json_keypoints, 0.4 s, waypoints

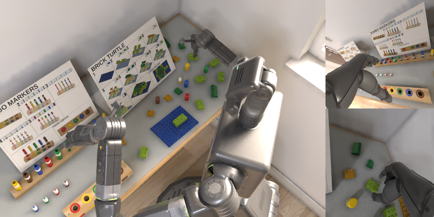R 282 -633 64, 0 1 -100, 42 -91 -1, 31, tips 15 15 124, 15 78 126, 6 43 74, -10 40 66, -22 39 60. L 470 135 336, 0 0 -100, -100 0 0, 96, tips 15 12 123, 21 -106 124, 4 -106 125, -13 -107 122, -28 -104 102. Base. Camera 92 596 1455, 14 -51 -85, -95 -32 4
{"right": {"points": [282.5, -633.9, 183.6, 271.8, -609.9, 63.8, 293.0, -656.0, 63.4], "thumb": [14.8, 15.1, 124.5], "index": [14.8, 78.2, 125.6], "middle": [6.0, 43.5, 73.9], "ring": [-10.2, 39.8, 66.0], "little": [-21.7, 38.7, 59.7]}, "left": {"points": [469.8, 134.5, 455.5, 411.7, 134.6, 335.6, 527.7, 134.6, 335.5], "thumb": [15.1, 12.0, 123.1], "index": [21.1, -105.7, 124.2], "middle": [4.0, -106.2, 125.3], "ring": [-12.5, -106.9, 121.5], "little": [-28.1, -104.4, 102.2]}, "base": [0.0, 0.0, 0.000]}

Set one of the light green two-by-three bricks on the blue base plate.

{"right": {"points": [283.4, -641.3, 181.8, 273.3, -618.2, 61.8, 293.7, -664.6, 61.9], "thumb": [14.9, 15.5, 124.5], "index": [14.8, 77.8, 125.7], "middle": [5.7, 43.3, 73.9], "ring": [-10.2, 39.7, 66.1], "little": [-21.1, 39.1, 59.5]}, "left": {"points": [469.5, 135.4, 455.5, 411.4, 135.3, 335.6, 527.4, 135.3, 335.4]}, "base": [-0.1, 0.0, 0.000]}
